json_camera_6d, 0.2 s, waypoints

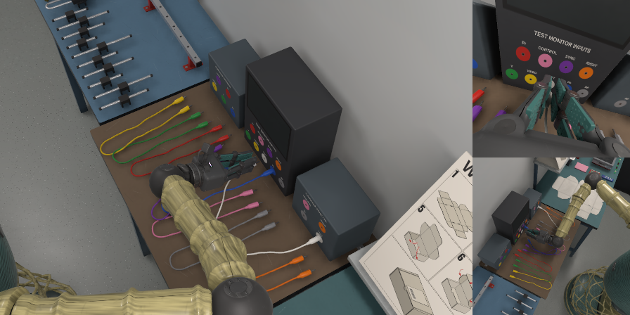R 26 12 1512, 84 -20 51, 47 73 -49, 11. Camera 1333, 0 -55 -83
{"arm": {"position": [0.026, 0.012, 1.512], "rotation": [0.271, -0.650, -0.710, 0.474, 0.732, -0.489], "gripper": 0.011}}

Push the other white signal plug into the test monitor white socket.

{"arm": {"position": [0.032, 0.007, 1.520], "rotation": [0.271, -0.650, -0.710, 0.480, 0.730, -0.486], "gripper": 0.000}}
